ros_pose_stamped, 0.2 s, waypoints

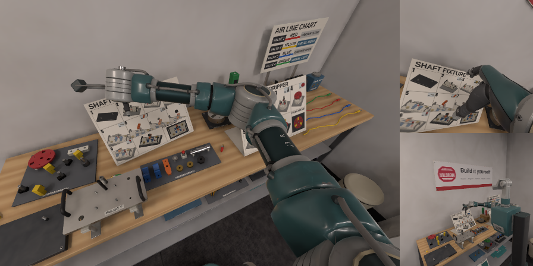R 691 46 308, 34 12 -93, 93 -19 32, 96, tips 15 -12 123, 24 105 124, 6 106 125, -10 40 66, -21 40 60. Base. Head -20 47. Camera 130 -31 666, 64 -23 -73, -34 -94 0
pose: {position: {x: 0.6909, y: 0.0459, z: 0.3077}, orientation: {x: 0.751, y: 0.634, z: 0.171, w: 0.067}}
gripper: {position: 0.0960}
thumb: {thumb_x: 0.0151, thumb_y: -0.0123, thumb_z: 0.1230}
index: {index_x: 0.0239, index_y: 0.1054, index_z: 0.1243}
middle: {middle_x: 0.0059, middle_y: 0.1061, middle_z: 0.1253}
ring: {ring_x: -0.0097, ring_y: 0.0400, ring_z: 0.0660}
little: {little_x: -0.0214, little_y: 0.0395, little_z: 0.0600}
base: {forward: 0.0000, left: 0.0000, turn_left: 0.000}
head: {pan: -0.349, tilt: 0.820}

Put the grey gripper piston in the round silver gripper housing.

pose: {position: {x: 0.6902, y: 0.0454, z: 0.3086}, orientation: {x: 0.751, y: 0.634, z: 0.172, w: 0.068}}
thumb: {thumb_x: 0.0149, thumb_y: -0.0119, thumb_z: 0.1231}
index: {index_x: 0.0231, index_y: 0.1056, index_z: 0.1243}
ring: {ring_x: -0.0098, ring_y: 0.0402, ring_z: 0.0662}
little: {little_x: -0.0214, little_y: 0.0394, little_z: 0.0598}
base: {forward: 0.0265, left: 0.0201, turn_left: 0.112}
